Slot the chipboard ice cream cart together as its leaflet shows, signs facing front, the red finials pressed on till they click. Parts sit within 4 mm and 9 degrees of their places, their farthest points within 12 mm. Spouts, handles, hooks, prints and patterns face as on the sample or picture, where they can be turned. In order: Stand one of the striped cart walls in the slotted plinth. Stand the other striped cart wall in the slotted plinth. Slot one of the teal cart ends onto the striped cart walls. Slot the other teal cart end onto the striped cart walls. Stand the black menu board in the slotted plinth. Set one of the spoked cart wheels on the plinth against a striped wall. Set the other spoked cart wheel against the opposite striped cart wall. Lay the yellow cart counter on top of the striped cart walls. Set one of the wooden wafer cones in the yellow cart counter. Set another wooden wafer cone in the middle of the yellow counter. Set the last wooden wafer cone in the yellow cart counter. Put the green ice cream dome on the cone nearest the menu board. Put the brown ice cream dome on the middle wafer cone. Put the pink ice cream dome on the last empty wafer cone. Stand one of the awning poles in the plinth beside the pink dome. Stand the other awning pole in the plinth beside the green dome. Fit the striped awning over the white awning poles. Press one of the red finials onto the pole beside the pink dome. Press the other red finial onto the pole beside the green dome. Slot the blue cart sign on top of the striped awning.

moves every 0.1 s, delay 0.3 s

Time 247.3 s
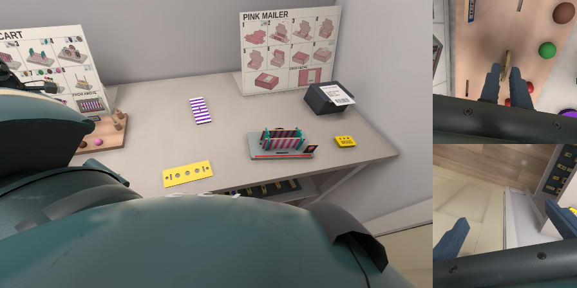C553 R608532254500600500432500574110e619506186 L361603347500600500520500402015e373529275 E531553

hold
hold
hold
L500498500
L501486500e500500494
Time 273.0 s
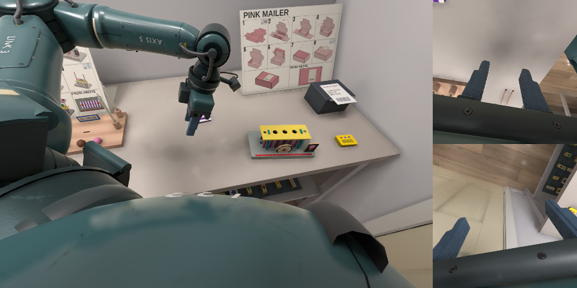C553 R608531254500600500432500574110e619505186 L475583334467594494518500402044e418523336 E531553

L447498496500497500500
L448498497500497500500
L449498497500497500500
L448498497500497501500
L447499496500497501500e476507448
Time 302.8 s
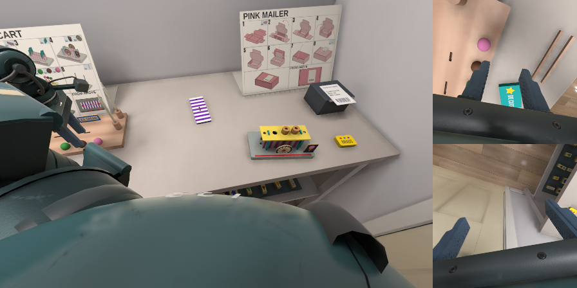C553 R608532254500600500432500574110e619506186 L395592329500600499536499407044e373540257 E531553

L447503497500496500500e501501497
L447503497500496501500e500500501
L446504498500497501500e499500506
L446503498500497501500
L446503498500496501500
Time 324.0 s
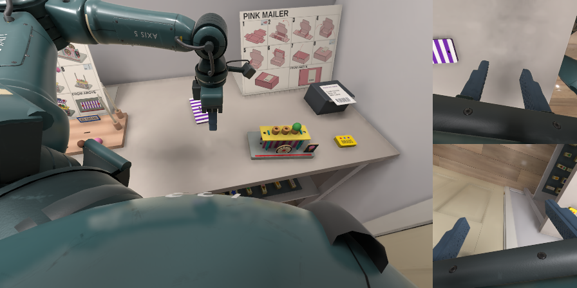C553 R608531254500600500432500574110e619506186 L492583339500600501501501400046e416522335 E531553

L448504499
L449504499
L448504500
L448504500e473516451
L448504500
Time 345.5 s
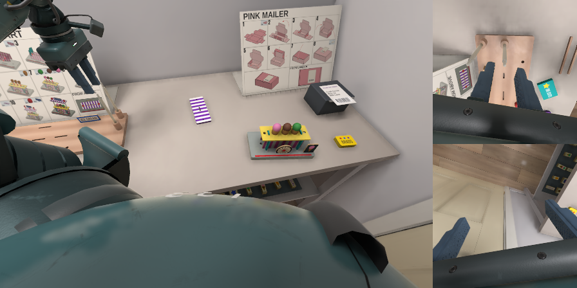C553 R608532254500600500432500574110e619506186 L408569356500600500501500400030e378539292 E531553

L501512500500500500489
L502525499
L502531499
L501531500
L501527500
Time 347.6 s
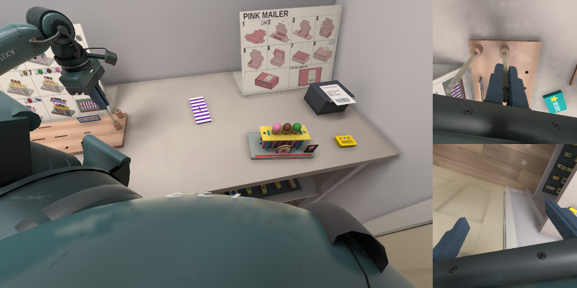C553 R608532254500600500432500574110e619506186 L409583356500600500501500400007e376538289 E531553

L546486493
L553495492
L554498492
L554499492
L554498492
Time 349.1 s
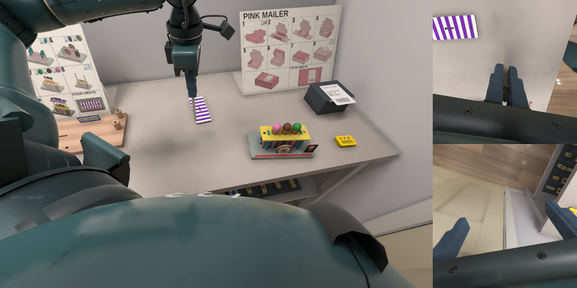C553 R608532254500600500432500574110e619506186 L484565346499600500500500400007e409519330 E531553

L553498493
L554498493
L554499493e553492503
L551502494501500500500
L538511496
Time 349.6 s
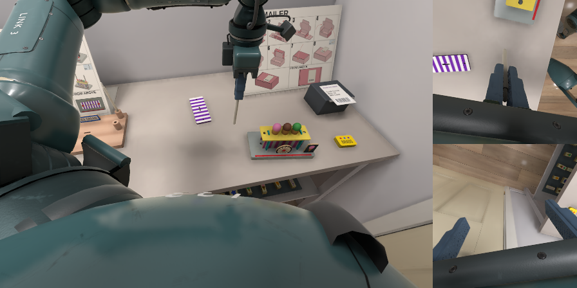C553 R608531254500600500432500574110e619506186 L514564342499600500500500400007e436514340 E531553

L522519498
L509515499
hold
hold
hold
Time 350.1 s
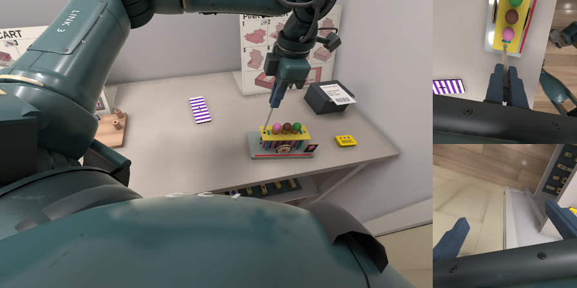C553 R608531254500600500432500574110e619506186 L534569340499600500500500400007e459513340 E531553

hold
hold
L500503500499500499500
L500505501
L500506501500500499500
L500507500
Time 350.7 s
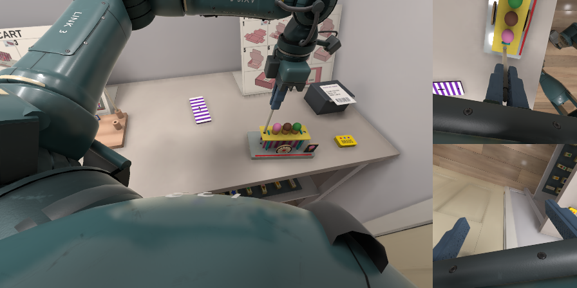C553 R608531254500600500432500574110e619506186 L535570340499600500500500400007e459514341 E531553

L500513499
L500520500
L499524500
L499524500
L500518500
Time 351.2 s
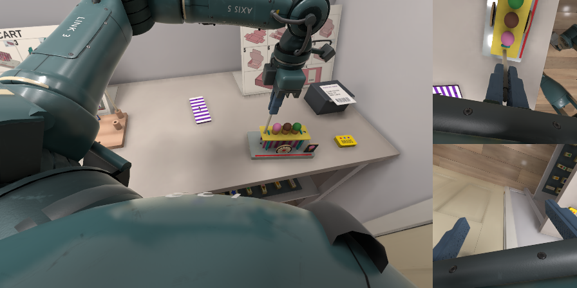C553 R608531254500600500432500574110e619506186 L535575340501600500500500400007e459516341 E531553

L500512500
L500508500
L500507500
L499508500
L499510500
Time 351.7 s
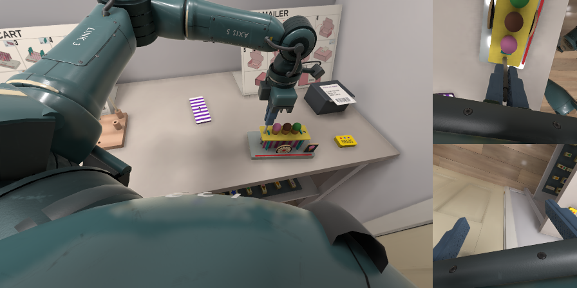C553 R608531254500600500432500574110e619506186 L534585340501600500500500400007e459521342 E531553

L499512500
L499513500
hold
hold
L498513501
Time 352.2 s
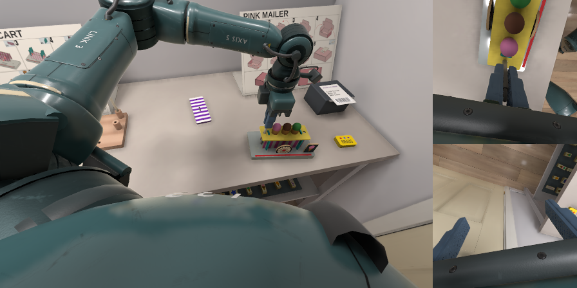C553 R608531254500600500432500574110e619506186 L535588340501600500500500400007e459523342 E531553

hold
L498512500
L499508500
L499504500
L499502500
L499501500499500500515
L499500500
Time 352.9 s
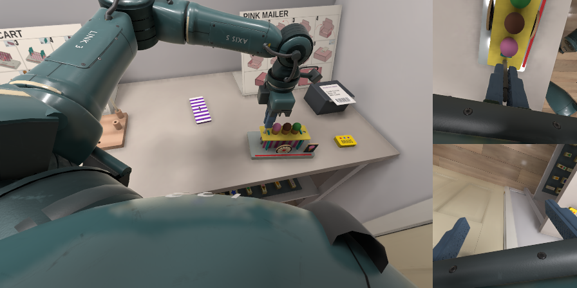C553 R608531254500600500432500574110e619506186 L535587340501600500500500400007e459523342 E531553

hold
hold
L501497500
L501486500
L500472500
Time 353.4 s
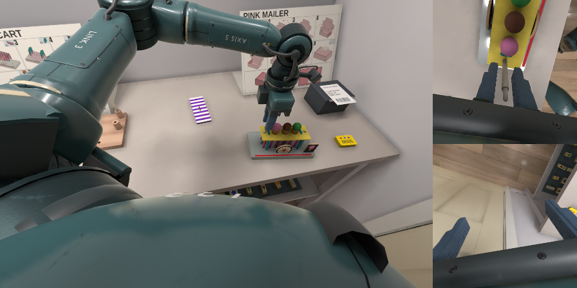C553 R608531254500600500432500574110e619506186 L534587340501600499500499400022e459523342 E531553

L498458501e497478497
L494453502500500501508e494475496
L479462505
L463476509
L452489512
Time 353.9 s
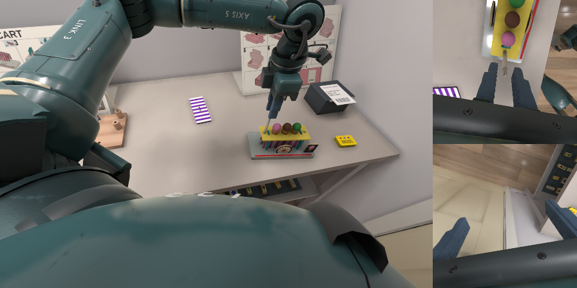C553 R608531254500600500432500574110e619506186 L534573340501600499500499400022e458517341 E531553

L449497512
L448499512
L448499512
L449500512
L449500513e454505483
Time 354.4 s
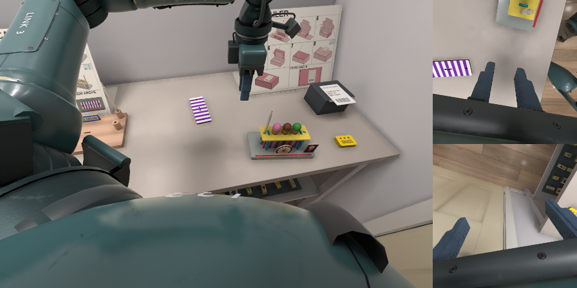C553 R608532254500600500432500574110e619506186 L511564345501600499500499400030e439514340 E531553

L449499513e457507481
L448499512e459511479
L449500512e463512478
L449500513
L449499513
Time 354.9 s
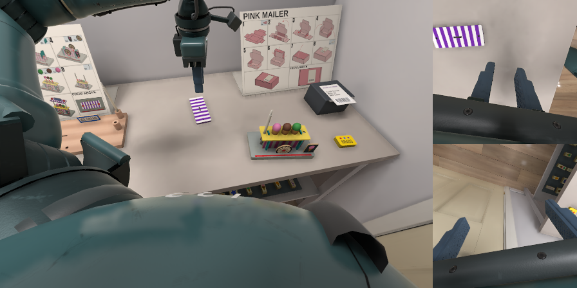C553 R608532254500600500432500574110e619506186 L483564352501600500500500400030e413518332 E531553

L449499513
L448499514
L449500513
L448500513501500501500
L449499514
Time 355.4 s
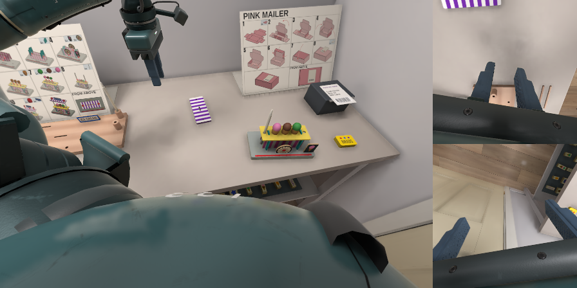C553 R608531254500600500432500574110e619506186 L454563359501600499501499400030e394525319 E531553

L448499514
L448500514
L448501513
L452504512
L464512509
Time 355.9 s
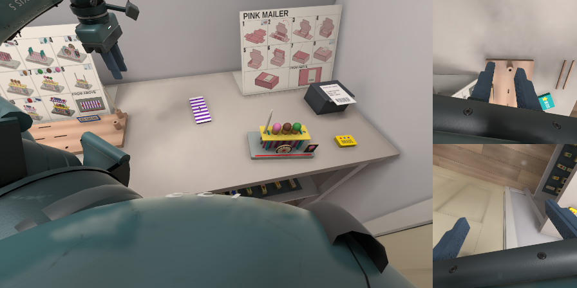C553 R608531254500600500432500574110e619506186 L425563366500600499500499400030e385530308 E531553

L479519506
L491514503
L498505501
hold
hold
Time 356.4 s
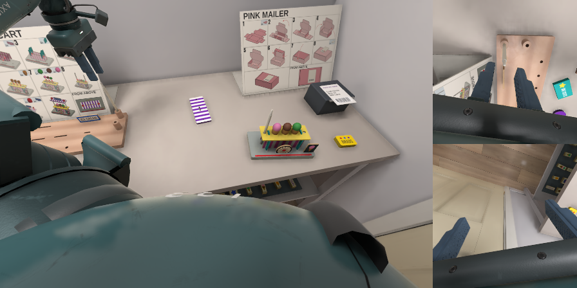C553 R608531254500600500432500574110e619506186 L406569370500600499501499400030e382533302 E531553

L500509500500500500489
Re500500499 L500518499e498505496
L500524499
L501524500501500500500
L500526499
L500525499
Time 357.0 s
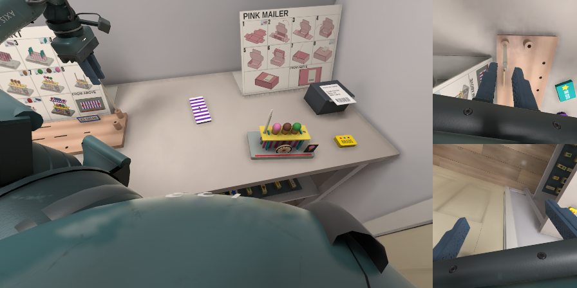C553 R608531254500600500432500574110e619506186 L405573370500600499501499400019e381534301 E531553

L500519500
L500513500
L500507500
hold
hold
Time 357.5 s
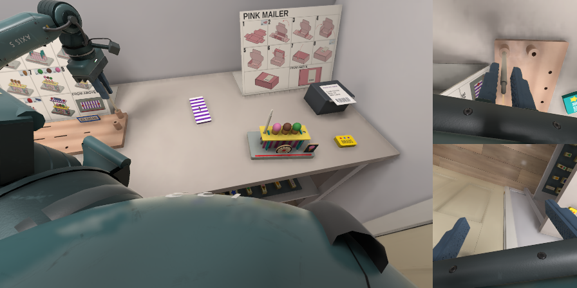C553 R608531254500600500432500574110e619506186 L406586370500600500501500400019e380534299 E531553

L500499500500500500481
hold
hold
hold
hold
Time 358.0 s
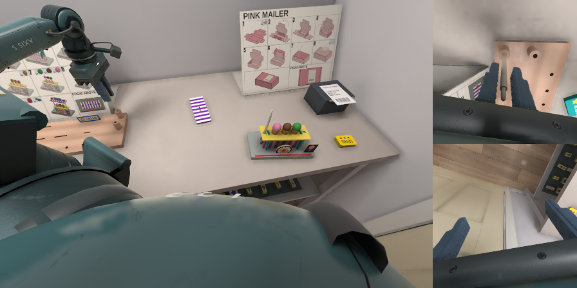C553 R608531254500600500432500574110e619506186 L405587370500600500501500400014e380534299 E531553

hold
L500498500
L500486500
L501471500
L505459499
L511456498
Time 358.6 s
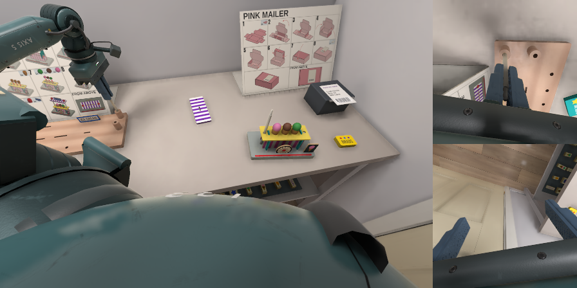C553 R608531254500600500432500574110e619506186 L405587370500600500501500400007e380534299 E531553

L528467495
L543482492
L551492490
L552496489
L552497489
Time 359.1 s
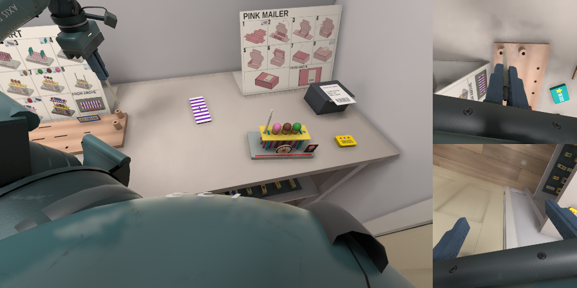C553 R608531254500600500432500574110e619506186 L414568369500600500501500400007e382533302 E531553

L552497489
L552497490e519488522
L552497490e521485523
L551496490
L551497490499499500500
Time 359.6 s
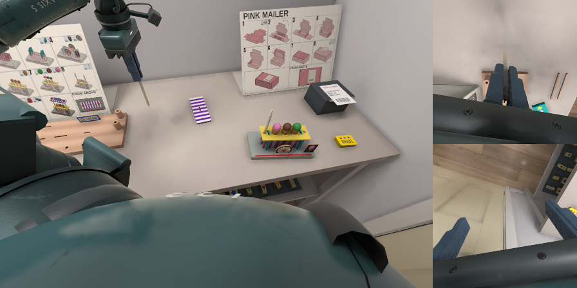C553 R608531254500600500432500574110e619506186 L443565363499600500501500400007e388529312 E531553

L551497490
L552496490
L552496490e537485522
L551497490e540485520
L551496491e541488518
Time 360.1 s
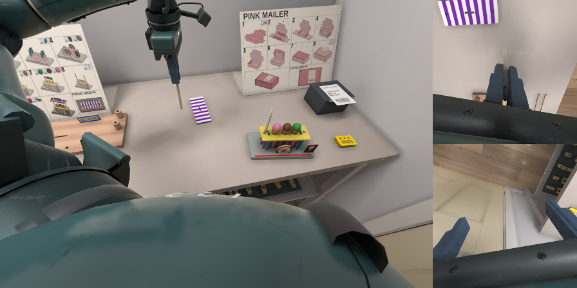C553 R608532254500600500432500574110e619506186 L472563358499600500501500400007e403522326 E531553

L552497490e544489516
L552497490
L551497491
L552496491501500500500
L552496491
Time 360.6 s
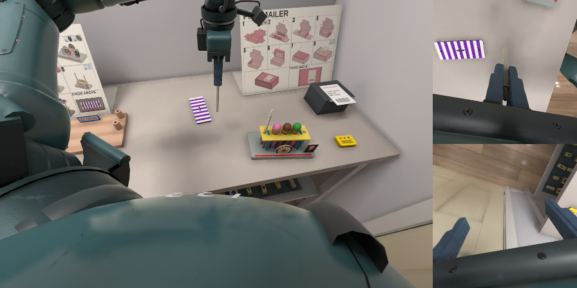C553 R608531254500600500432500574110e619506186 L500561353499600500501500400007e425514337 E531553

L552496491
L552497491
L553496491e551493492
L552496491
L553495491
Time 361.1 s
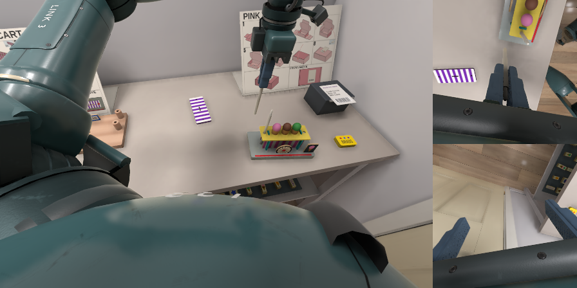C553 R608531254500600500432500574110e619506186 L529559348499600500501500400007e452511340 E531553

L551499491
L546509492
L538521493
L522529497
L507529500
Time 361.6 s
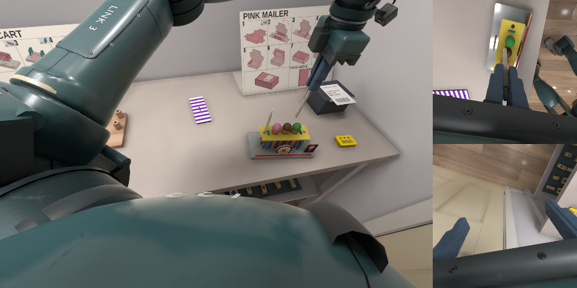C553 R608531254500600500432500574110e619506186 L557558342498600499501499400007e481509333 E531553

L500518501
L499506501
hold
hold
L499502499
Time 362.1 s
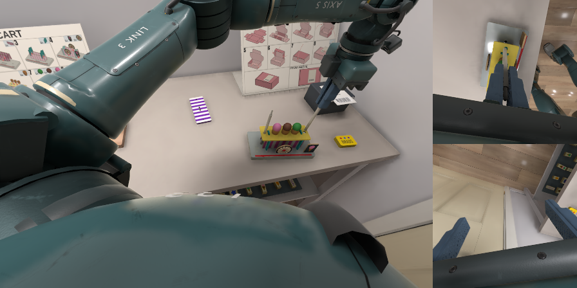C553 R608531254500600500432500574110e619506186 L565570341499600500501500400007e491516329 E531553

L498504498500500499500
L498506498
L499507499
L500513500
L500520500
L500524500
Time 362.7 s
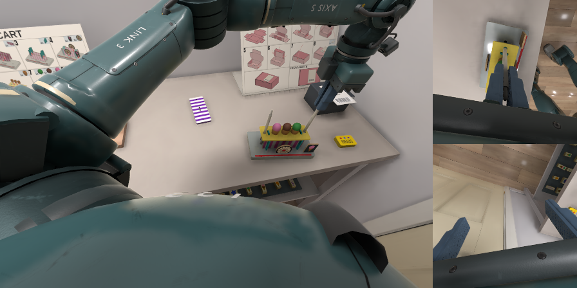C553 R608531254500600500432500574110e619506186 L565572340500600500501500400007e490517331 E531553

L500524500
L500518500
L500511500
L500507500
L500507500
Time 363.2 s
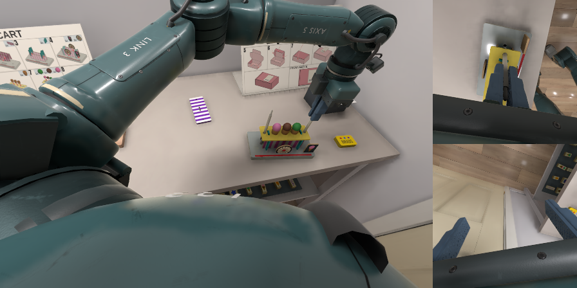C553 R608531254500600500432500574110e619506186 L565582340500600500501500400007e490522331 E531553

L500510500
L500514500
L499518500499501500500
L499521500
L499513501
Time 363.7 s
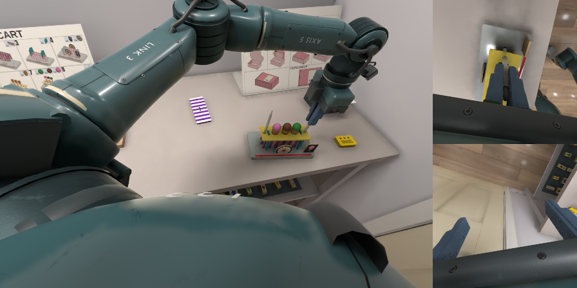C553 R608531254500600500432500574110e619506186 L565585341500600500501500400007e491524332 E531553

hold
L499511500
hold
hold
L499508500
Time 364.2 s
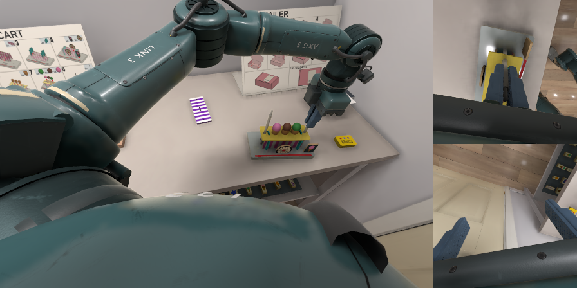C553 R608531254500600500432500574110e619506186 L565588341501600500501500400007e490526332 E531553

L499504500
L499502500
L499501499500500501515
hold
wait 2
L500497500
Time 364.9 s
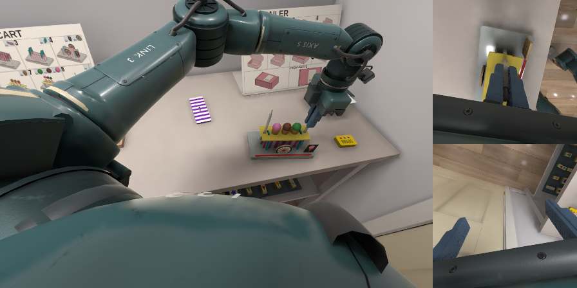C553 R608531254500600500432500574110e619506186 L565588340501600500501500400007e490525332 E531553

L500485500
L501471501
L501459501
L500451500
L498447501
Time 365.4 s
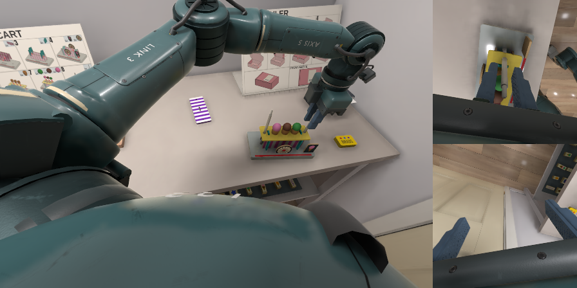C553 R608531254500600500432500574110e619506186 L565585340500600500501500400022e490524332 E531553

L495450502500501500540
L486470508500506500540
L475493514500512500540
L465510519500515500540
L460518520500517500534
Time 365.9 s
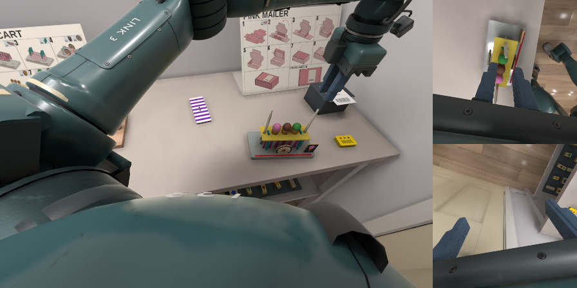C553 R608531254500600500432500574110e619506186 L564560341500600500500500400028e489512330 E531553

L458522521500519501500e459507516
L458523521500519501500
L459522521499518500500
L458523522499518500500
L459522522500518500500
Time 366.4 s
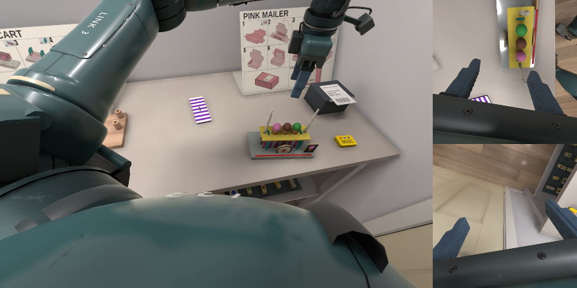C553 R608531254500600500432500574110e619506186 L545564350500600500471500404073e471513338 E531553

L459522521500519500500
L459522521500519500500
L458521522500518501500
L458521522500518501500
L459522521500519500500
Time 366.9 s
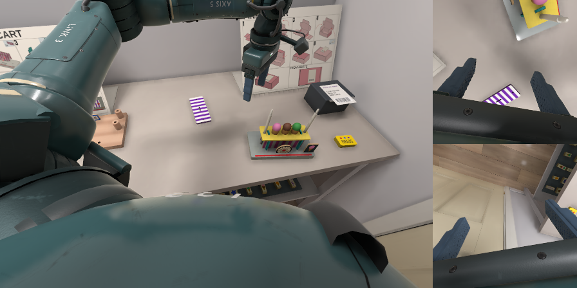C553 R608531254500600500432500574110e619506186 L523576362500600500440500420080e450520342 E531553

L459523522500519500500
L459521522501518500500
L460521521501518500500e477505494
L464521520500518500500
L470523517500515500500
